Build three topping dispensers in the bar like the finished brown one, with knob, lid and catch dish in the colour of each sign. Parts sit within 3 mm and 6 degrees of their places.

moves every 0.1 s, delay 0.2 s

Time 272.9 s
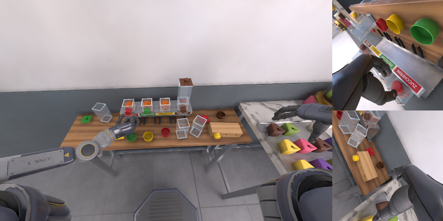C548 R616590308515598509448500585096t515488623i521606624m504606625r487607622l472604602e615591228 L453617340494510599406466497035t515477624i523428625m506426624r490460565l478461559e372562263

L551507485
L550506483e533537545
L549507481500501500500
L549508480
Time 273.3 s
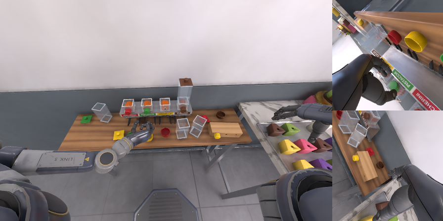C548 R616590308515598509448500585096t515488623i521606624m504606625r487607622l472604602e615591228 L475620333495509599406466498039t515480624i524426626m507426625r490460566l478461560e384577283

L548509480500501500500
L548511481
L548512482500501500500
L549513484
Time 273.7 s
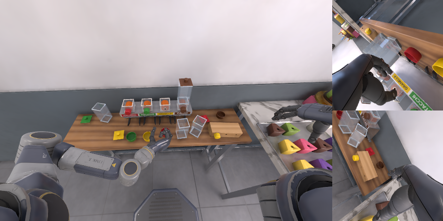C548 R616590308515598509448500585096t515488623i521606624m504606625r487607622l472604602e615591228 L496624325496509599406465500039t515480624i524426626m507426625r490460566l478461560e404597292

L550513488501502499500
L550513491
L550514494e548520496
L550514496500502500500e548514497
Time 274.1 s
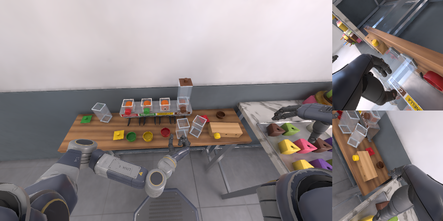C548 R616590308515598509448500585096t515488623i521606624m504606625r487607622l472604602e614591228 L518631319497509600406466501039t515480624i524426626m507426625r490460566l478461560e425612291

L550514497e547509497
L550514496e548504498
L551513495501502499500e550498499
L551513495e550494499
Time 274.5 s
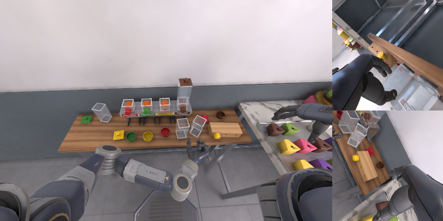C548 R616590308515598509448500585096t515488623i521606624m504606625r487607622l472604602e614591228 L540638317498509600406465501039t515480624i524426626m507426625r490460566l478461560e447617289

L551512495e550490497
L545510499500502499500
L536506506
L523503513500502498500
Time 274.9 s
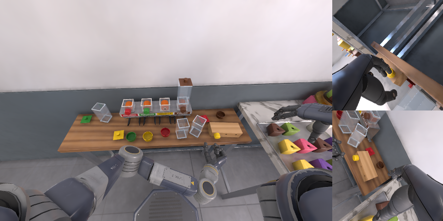C548 R616590308515598509448500585096t515488623i521606624m504606625r487607622l472604602e614591228 L562644314499508600407464502039t515480624i524426626m507426625r490460566l478461560e468614287

L510499518
L502497516
L500497508
hold
